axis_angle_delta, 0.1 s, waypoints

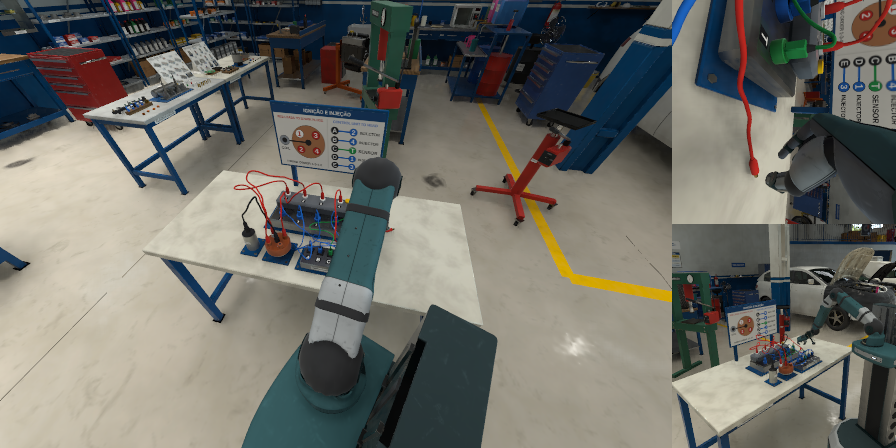R 199 -630 872, -38 -55 -74, 83 -56 0, 14, tips 15 26 125, 15 67 126, 7 43 74. Base. Head -57 46. Camera -16 105 1627, 38 -59 -71, -84 -54 0

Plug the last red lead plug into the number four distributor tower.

position: -0.2 -0.6 -0.6; rotation: 0.44 -0.88 -0.17 0.5; gripper: 1.4; thumb: 0.0 0.0 0.0; index: 0.0 0.0 0.0; middle: 0.0 0.0 0.0
head: 0.3 0.0
